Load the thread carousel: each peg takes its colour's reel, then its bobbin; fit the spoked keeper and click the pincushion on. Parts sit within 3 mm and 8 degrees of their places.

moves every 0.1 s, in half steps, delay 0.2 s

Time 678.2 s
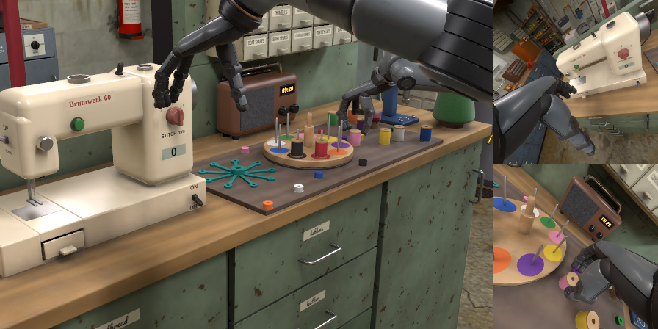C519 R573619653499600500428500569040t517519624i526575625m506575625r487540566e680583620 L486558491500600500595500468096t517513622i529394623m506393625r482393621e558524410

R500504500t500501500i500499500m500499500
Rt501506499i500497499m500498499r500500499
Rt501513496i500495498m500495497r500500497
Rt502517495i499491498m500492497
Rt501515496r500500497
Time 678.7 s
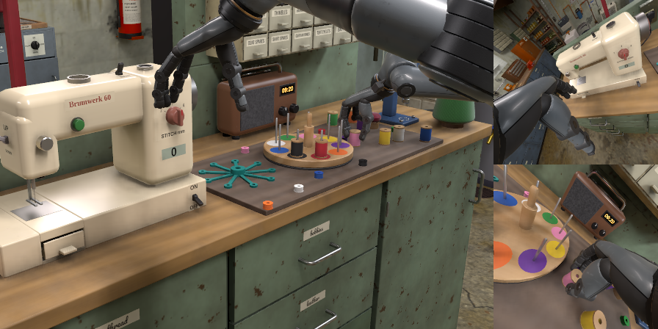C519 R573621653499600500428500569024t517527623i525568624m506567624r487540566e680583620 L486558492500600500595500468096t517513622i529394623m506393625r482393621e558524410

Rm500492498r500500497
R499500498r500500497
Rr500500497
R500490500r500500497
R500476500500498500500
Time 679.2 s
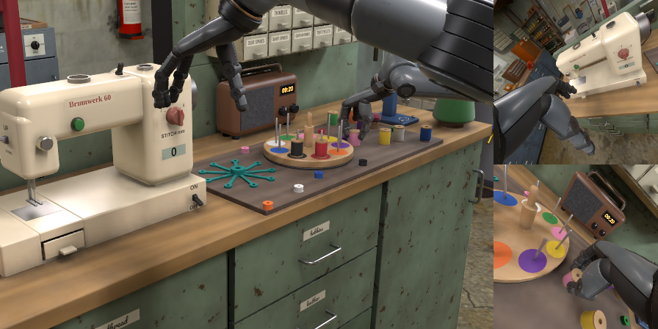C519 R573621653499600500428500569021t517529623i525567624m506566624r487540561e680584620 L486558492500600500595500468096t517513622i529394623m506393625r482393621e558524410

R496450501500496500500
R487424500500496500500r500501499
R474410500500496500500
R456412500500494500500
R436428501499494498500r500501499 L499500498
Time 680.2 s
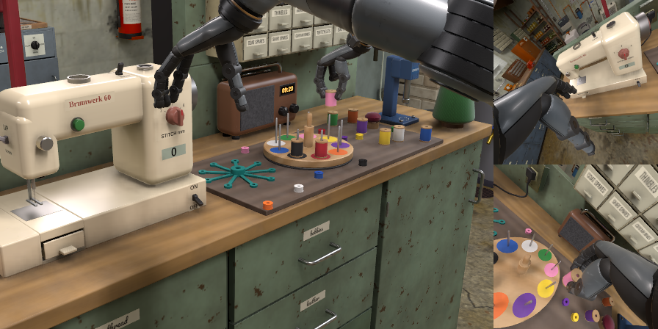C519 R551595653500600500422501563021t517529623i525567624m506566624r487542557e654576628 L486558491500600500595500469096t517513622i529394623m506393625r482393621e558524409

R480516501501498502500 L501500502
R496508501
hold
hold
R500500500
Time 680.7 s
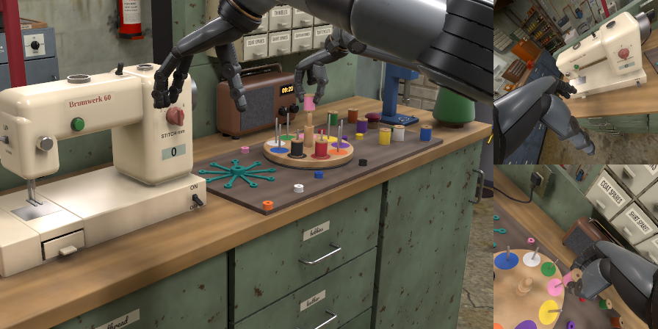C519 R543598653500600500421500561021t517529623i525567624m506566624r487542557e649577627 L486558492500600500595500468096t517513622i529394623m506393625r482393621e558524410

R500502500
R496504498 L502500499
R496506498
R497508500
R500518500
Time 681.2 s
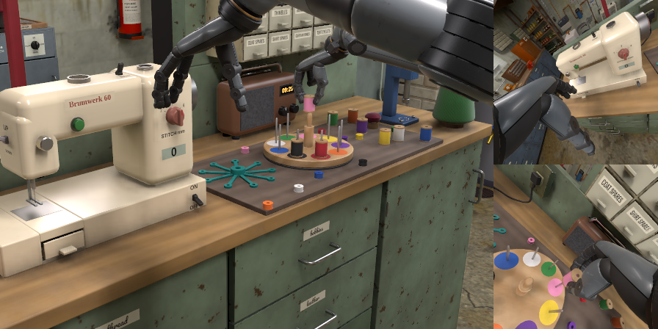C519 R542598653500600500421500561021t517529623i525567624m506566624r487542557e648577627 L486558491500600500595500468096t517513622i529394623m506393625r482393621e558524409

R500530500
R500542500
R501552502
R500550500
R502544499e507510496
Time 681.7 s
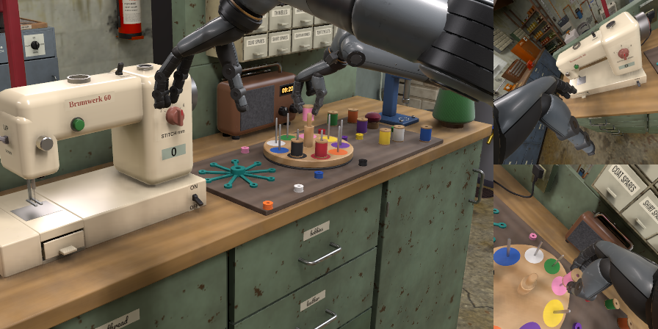C519 R542607653500600500421500561021t517529623i525567624m506566624r487542557e649581625 L486558491500600500595500468096t517513622i529394623m506393625r482393621e558524409

R500532500t501507498i500496499m500496498
R500518500t500499500i500499500m500499500
R502510499i500501500m500501500
Rt500499500i500502500m500502500
R500500500t500499500i500503500m500503500
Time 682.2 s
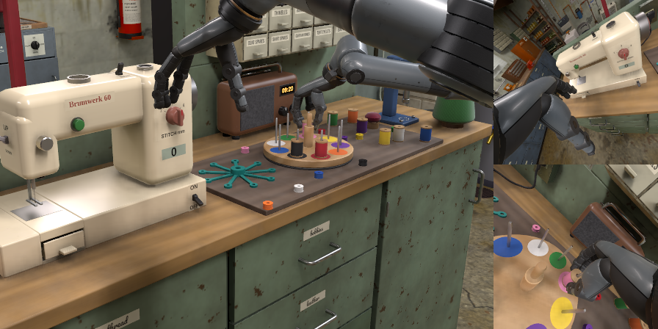C519 R542615653500600500421500561024t516526623i525567625m506566625r487542557e651583624 L486558491500600500595500468096t517513622i529394623m506393625r482393621e558524409

Rt500498500i500503500m500503500
Rt500494500i501505500m500505500r500499504
Rr500499505
Rm500503500r500499505
Rr500499505
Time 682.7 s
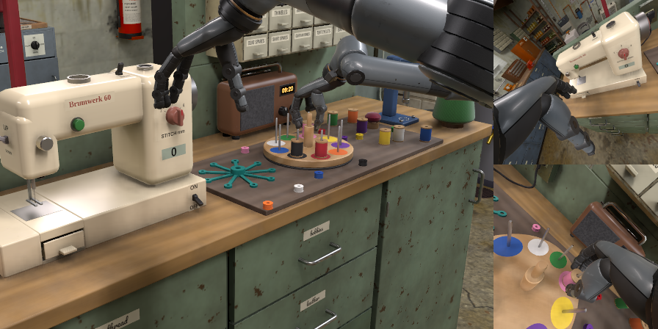C519 R542615653500600500421500561035t516522623i526573625m506572624r487541560e651583624 L486558491500600500595500468096t517513622i529394623m506393625r482393621e558524409

R500490500r500499505
R501474502500504500500
R512450508500508500500t500498500i500501500m500502500
R528432518500508500500
R550436536500510500500i500501500m500501500
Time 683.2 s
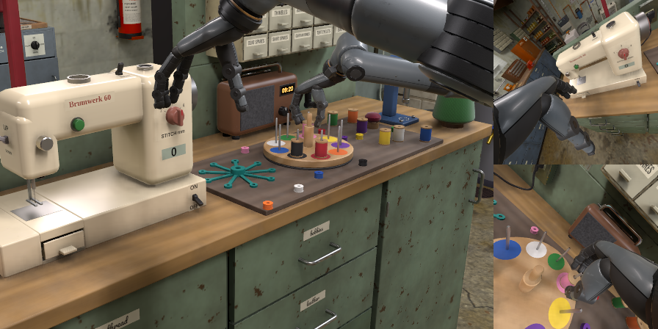C519 R543610654499600500423500563038t516520623i526574625m506574625r487540566e651581625 L486558491500600500595500468096t517513622i529394623m506393625r482393621e558524409

R572462550500510500500 L501498502
R581490558500510500500
R583508561499510498500
R581522558499510498500
R580530556500510500500e563488492 L500500497
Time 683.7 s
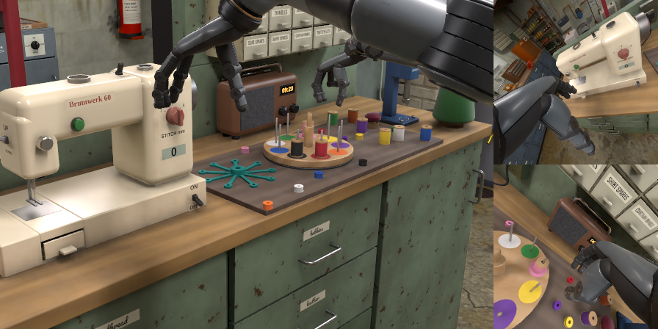C519 R561602667499600500429500570040t516519623i526575625m506575625r487540567e664576627 L486558492500600500595500468096t517513622i529394623m506393625r482393621e558525410

R574536553500510500500 L500500497
R570538551502512499500
R554536538502510499500
R533530525500508500500
R516518513
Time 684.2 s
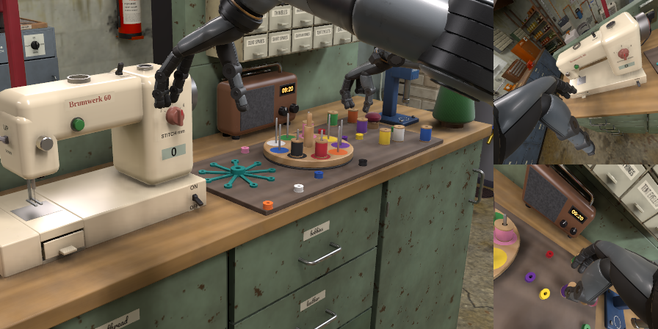C519 R580611681500600500436500577040t516519623i526575625m506575625r487540567e678575624 L486558491500600500595500468096t517513622i529394623m506393625r482393621e558524409

hold
hold
hold
R499502498
R500514497
R500526497
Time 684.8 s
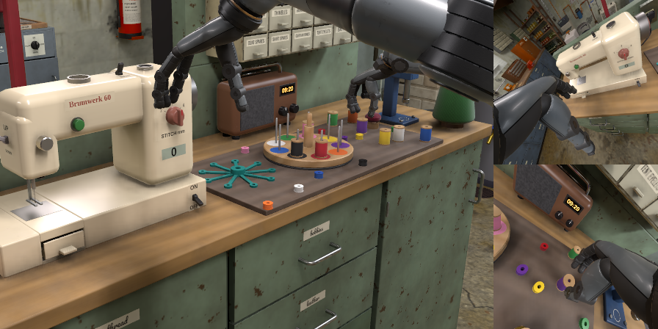C519 R582613682499600500437500578040t516519623i526575625m506575625r487540567e679575624 L486558491500600500595500468096t517513622i529394623m506393625r482393621e558524409

R503532500499502498500
R501530502t501503500i500497500m500497500
R500522500t501508500i499492500m500492500
R500514500t500511500i499488500m500488500
Rt500508500i499493500m500493500 L500500500
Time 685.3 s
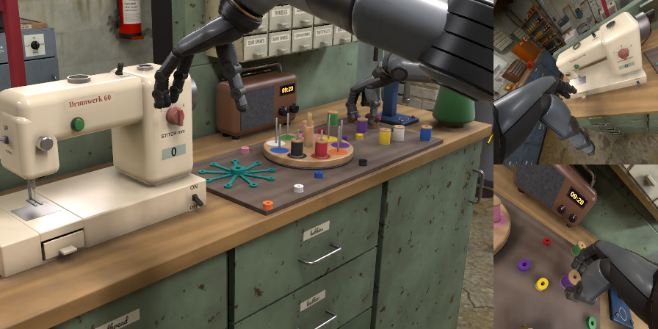C519 R582620682500600499438501579037t517520623i526573625m506573625r487540567e679578623 L486558491500600500595500468096t517513622i529394623m506393625r482393621e558524409

Rt500503499i500499499m500499499
Rt501509498i500497499m500497498r500500498
Rt502515496i500494498m500494497r500500497
R499500498i499493498r500500497
Rt501515496i499491498m500492498r500500497
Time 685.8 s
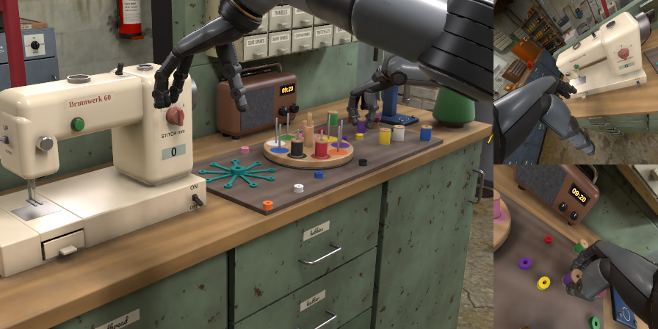C519 R582621682500600499438501579023t517528623i525566624m506567624r487540565e679579622 L486558491500600500595500468096t517513622i529394623m506393625r482393621e558524410

R499496498r500500497
R498486494500496500500r500500497
R493474485500494500500m500492497r500500497
R484460461500492500500
R472448438500490500500t502515496r500501498
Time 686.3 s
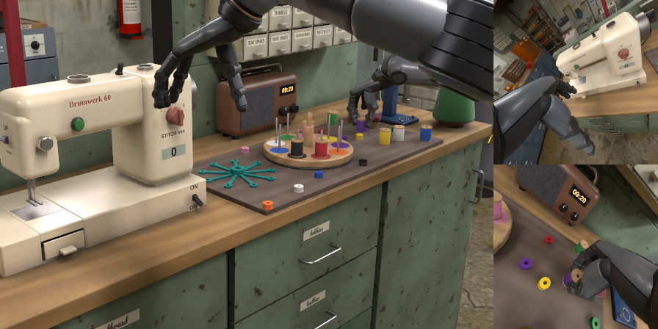C519 R582619681500600499437501577021t517528623i525566625m506566625r487540560e679578623 L486558492500600500595500468096t517513622i529394623m506393625r482393621e558524410

R465444425500490500500
R464446421500490500500
R463450419500488500500r500501499e489486509
R463452417500488500500
R462454415498488501500
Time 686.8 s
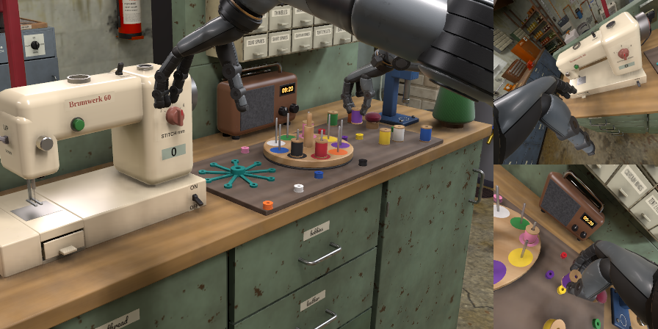C519 R574606663500600500430500571021t517528623i525565625m506566624r487541558e678575624 L486558491500600500595500468096t517513622i529394623m506393625r482393621e558524410

R462462415497490500500r500501499
R461472418499490498500
R465486423500488500500
R475504448500490500500
R488516473498494501500
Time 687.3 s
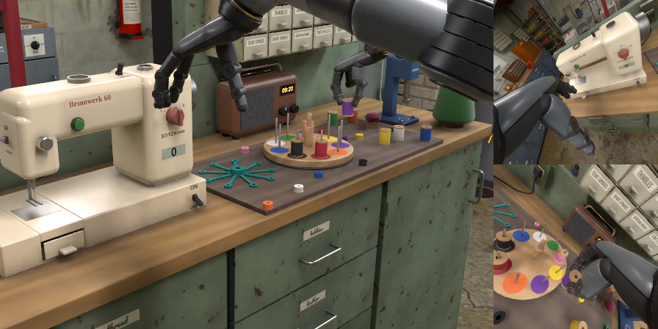C519 R564596640500600500423500564021t517528623i525565625m506566624r486542557e670575627 L486558491500600500595500468096t517513622i529394623m506393625r482393621e558524410

R498512491498496501500
hold
hold
R500500500
hold
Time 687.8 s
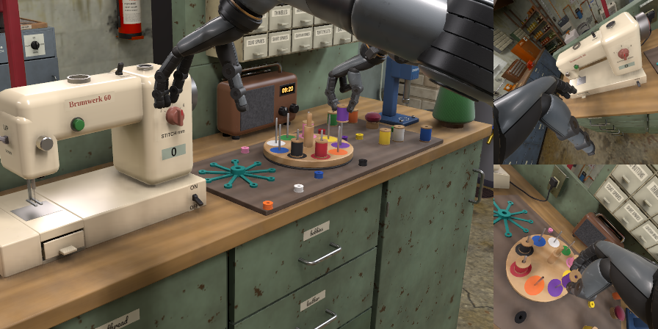C519 R562598635500600500420500560021t517528623i525565625m506566624r486542557e669576626 L486558492500600500595500468096t517513622i529394623m506393625r482393621e558524410

R497500500
R497504500
R499516498
R500532500
R500548500
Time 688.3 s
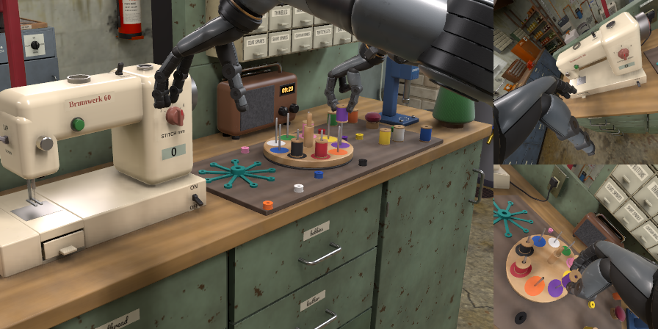C519 R561599635500600500420500560021t517528623i525565625m506566624r486542557e669577626 L486558492500600500595500468096t517513622i529394623m506393625r482393621e558524410

R500556500
R500550500
R500540500t502512497i500494498m500495498
R500524500t501504499i500498499m500498499
R500512500t500499500i500501500m500501500
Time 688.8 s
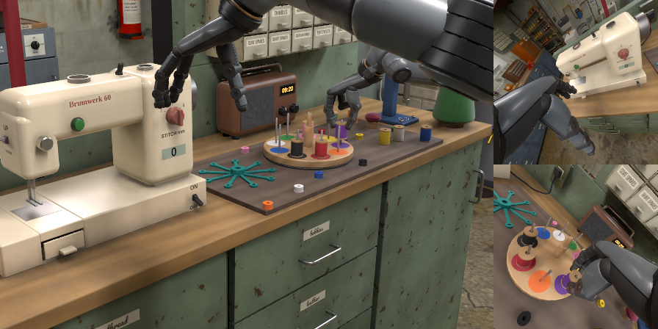C519 R561611635500600499420500560021t517528623i525565625m506565624r486542557e671581624 L486558492500600500595500468096t517513622i529394623m506393625r482393621e558524410

R502506499t500499500i500501500m500501500
Rt500499500i500502500m500502500
R499500498t500498500i500502500m500502500
Rt500494500i501506500m500506500r500499502
Rr500499505
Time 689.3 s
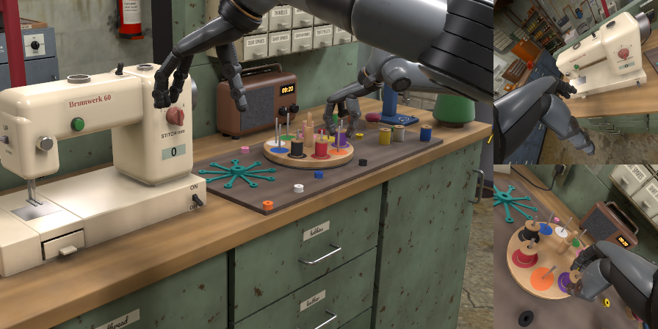C519 R561614635500600499420500560026t517526623i525568624m506568624r486542557e671582623 L486558491500600500595500468096t517513622i529394623m506393625r482393621e558524410

Rr500499505
R501496502r500499506
R503484500500502500500r500499505
R504468502500506500500t500498500i500502500m500502500
R519454513500510500500r500500502e510474510
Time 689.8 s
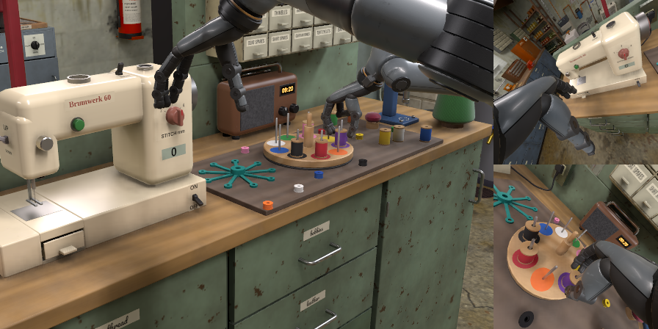C519 R561613635500600499420500560037t517520623i526573624m506573624r487541564e671581623 L486558491500600500595500468096t517513622i529394623m506393625r482393621e558524410

R541448528500512500500
R563466542500512500500
R577490553500512500500
R582512557500510500500
R581524555502512499500
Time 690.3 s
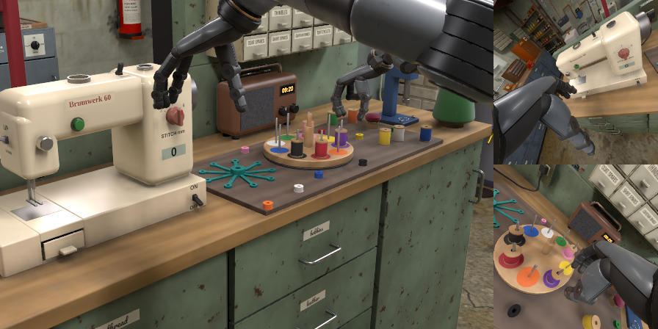C519 R571603642499600500426500568040t517518623i526575625m506575624r487540566e681574623 L486558491500600500595500468096t517513622i529394623m506393625r482393621e558525410

R575534550500512497500
R564536546499512498500
R546532534500510500500
R528524518502508499500
R512514508
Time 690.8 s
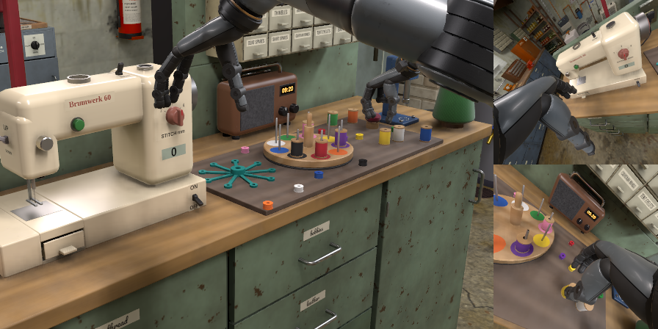C519 R591611656499600499434500575040t517518623i526575625m506575624r487540566e696576615 L486558491500600500595500468096t517513622i529394623m506393625r482393621e558525410

hold
hold
hold
R502514499
R502528499500502500500
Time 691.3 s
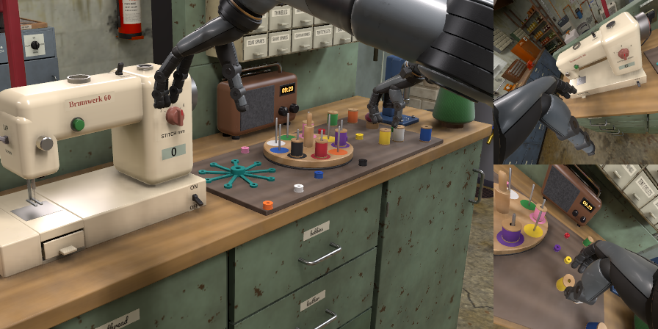C519 R593613657500600500436500577040t517518623i526575625m506575624r487540566e696576615 L486558491500600500595500468096t517513622i529394623m506393625r482393621e558525410

R502534499
R502530499t500503500i500498500m500498500
R500522500t500509500i499492500m500492500
R500514500t500512500i499489500m500488500
Rt500505500i499494500m500495500
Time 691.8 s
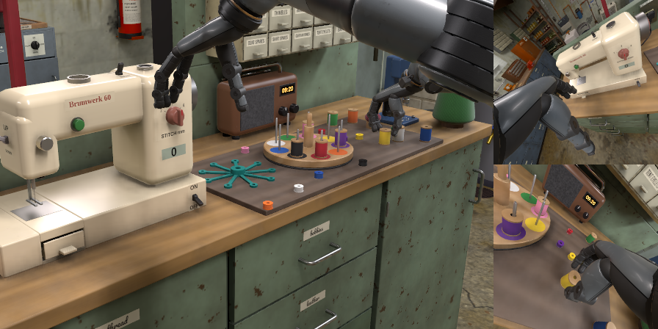C519 R593620657500600500437500577037t517520623i526574625m506574624r487540566e697579613 L486558491500600500595500468096t517513622i529394623m506393625r482393621e558525410

Rt501503499i500499499m500499499
Rt501510497i500497498m500498498r500500497
Rt502516496i499493498m500494498
R499500498t501514496r500500497
Ri499491498m500493498r500500497
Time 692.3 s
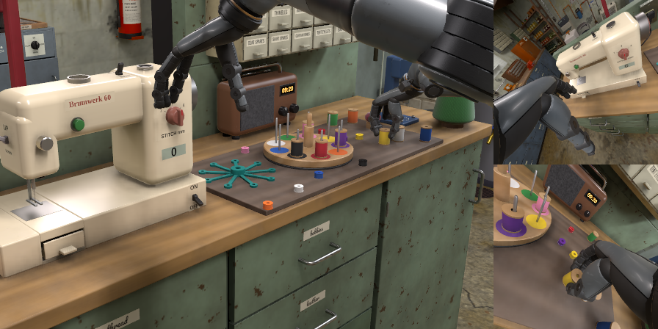C519 R593621657500600500437500577023t517528623i525568624m506567624r487541565e697579613 L486558491500600500595500468096t517513622i529394623m506393625r482393621e558525410

R499496498t501514497r500500497
R494484499500506500500r500500497
R487466497500516500500t501514496r500500497
R464448491500524500500
R440434484500526500500r500501498
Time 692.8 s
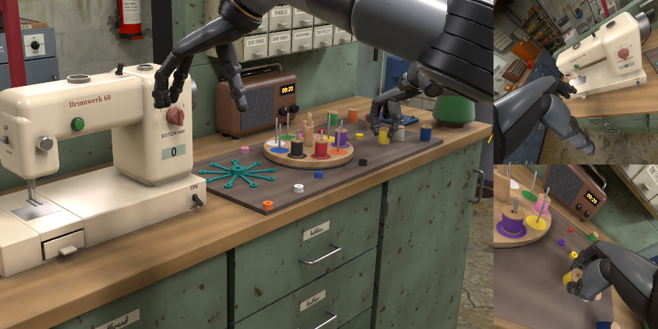C519 R592619657500600500439500580022t517529623i525567624m506566624r487541560e695579615 L486558492500600500595500468096t517513622i529394623m506393625r482393621e558525410

R425430481500528500500
R418436479500530500500
R415442479500530500500r500501499
R413448476500528500500
R413460476501528502500
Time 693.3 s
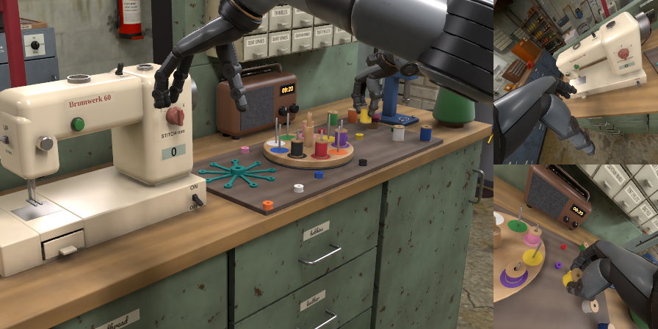C519 R575603652500600500462500593022t517529623i525567624m506566624r487542558e669578625 L486558491500600500595500468096t517513622i529394623m506393625r482393621e558525410

R418476479501528502500
R446500485500524500500
R475516492498518501500
R493514498500510503500
hold
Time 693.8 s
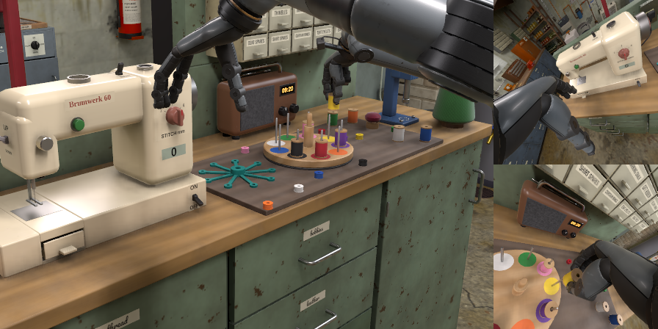C519 R556597647501600500486500599022t517529623i525567624m506566624r486542557e645580625 L486559491500600500595500469096t517513622i529394623m506393625r482393621e558525409

hold
hold
R498502501
R494504502
R496508501
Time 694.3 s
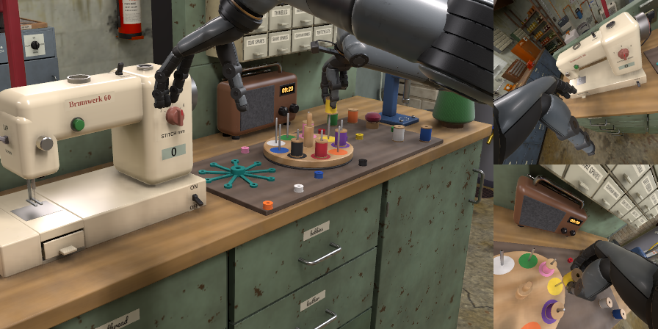C519 R555598647499600500489500599022t517529623i525567624m506566624r486542557e645580625 L486558491500600500595500468096t517513622i529394623m506393625r482393621e558525410

R498512501
R500524500
R502534499
R502546499
R500554500e512512496
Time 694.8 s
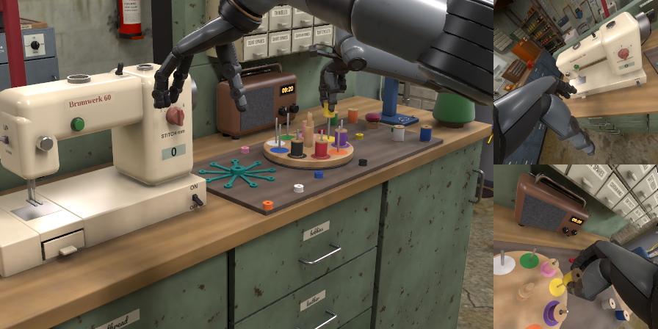C519 R555602647499600500489500599022t517529623i525567624m506566624r486542557e645582624 L486558491500600500595500468096t517513622i529394623m506393625r482393621e558525410

R500550500
R501538502t501510497i500493498m500495498
R501524502t500504499i500498499m500498499
R500514500t500499500i500501500m500501500
Ri500502500m500502500
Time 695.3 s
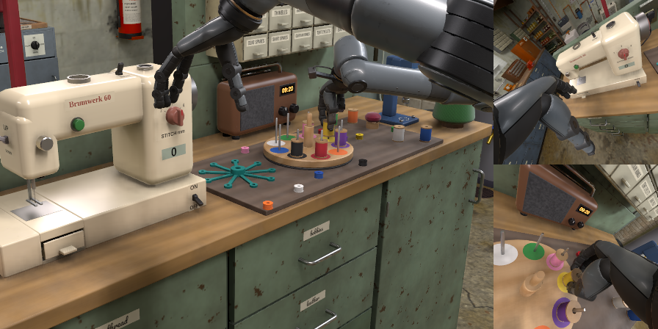C519 R555614647499600500489500599022t516528623i525567624m506566624r486542557e648585623 L486558492500600500595500468096t517513622i529394623m506393625r482393621e558525410

Rt500499500i500502500m500502500
Rt500498500i500502500m500502500
Rt500494500i500504500m500505500r500499501
Rr500499505
Rr500498506
Rt500498500r500499506
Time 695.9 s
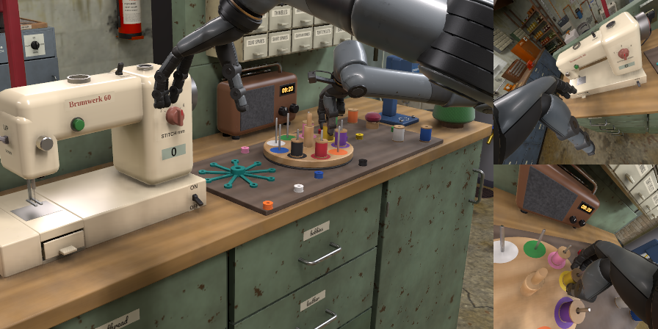C519 R555615647499600500489500599032t516523623i526572624m506572624r487542558e648585623 L486558491500600500595500468096t517513622i529394623m506393625r482393621e558525410

R503498500r500499505
hold
R503500500r500500502
R500500500
hold
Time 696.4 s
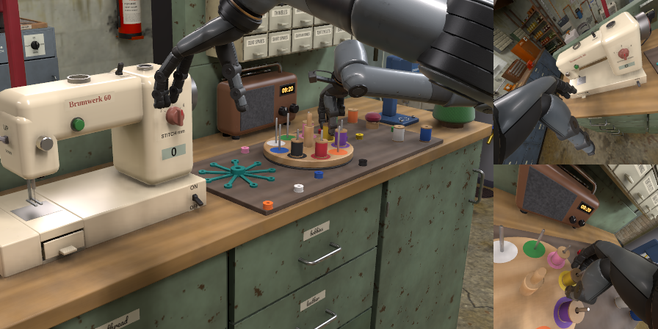C519 R555615647499600500489500599036t516521623i526573624m506573624r487540566e648585623 L486558491500600500595500468096t517513622i529394623m506393625r482393621e558525410

R500490500500498500500
R500474500500492500500
R510452502500486500500t501498501i500502501m500502501
R528434508500482500500
R554440518500480500500i500501500
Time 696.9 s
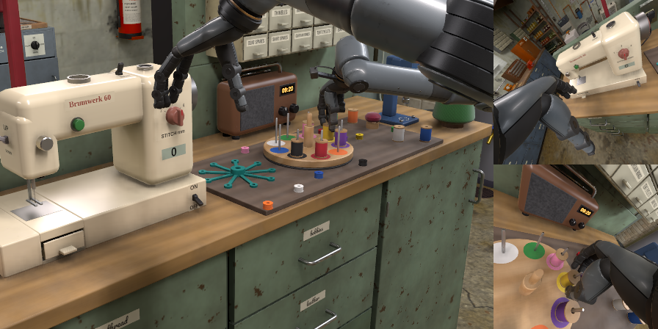C519 R556610648499600500484500599038t516520623i526574624m506574624r487540566e649583624 L486558491500600500595500468096t517513622i529394623m506393625r482393621e558525410

R584466530500478500500e599466510
R600492537500478500500
R604508536500478500500
R600518534499478498500
R596524532500478497500
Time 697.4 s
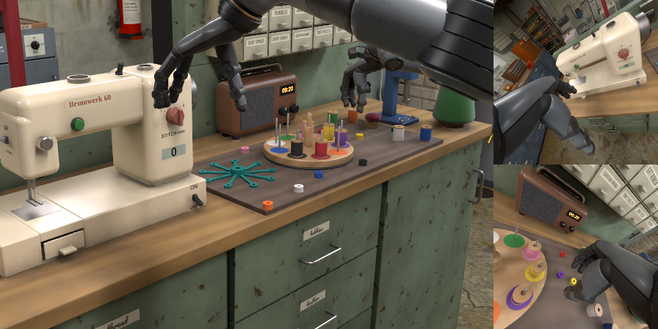C519 R577603655499600500464500593040t517519624i526575624m506575625r487540566e676575625 L486558492500600500595500468096t517513622i529394623m506393625r482393621e558524410

R593532532502480499500 L499500498
R591538532500480500500
R574536527499482498500
R548530518500486497500
R523520509502490499500
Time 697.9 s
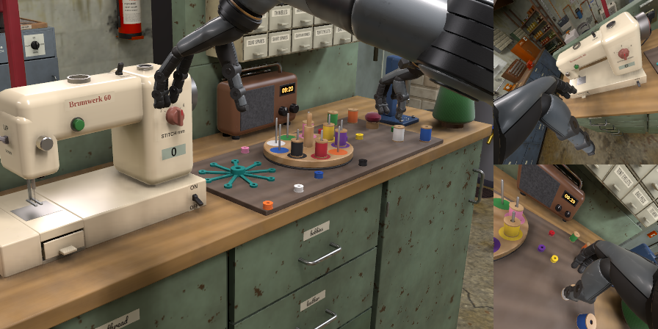C519 R601611664499600499446500584040t517518624i526575624m506575625r487540566e700575613 L486558491500600500595500468096t517513622i529394623m506393625r482393621e558524409

R508510504
hold
hold
hold
R500514500499500498500
R500528500497502500500
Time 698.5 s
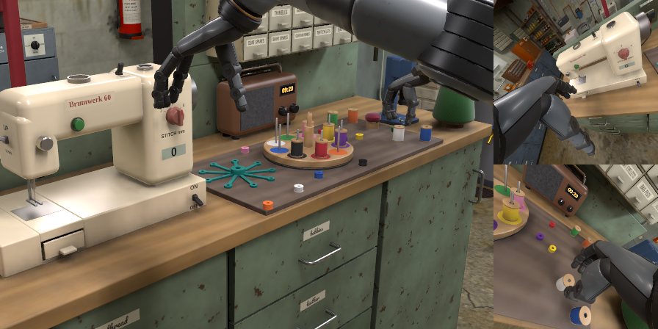C519 R604613665500600500443500582040t517518624i526575624m506575625r487540566e702575611 L486558491500600500595500468096t517513622i529394623m506393625r482393621e558524409

R500534500
R502530499500500500500t500504499i500498500m500496499
R502522499t500510499i499492500m500491499
R500512500t500512500i499489500m500488500 L500500500
R499506498t500504500i499495500m500496500
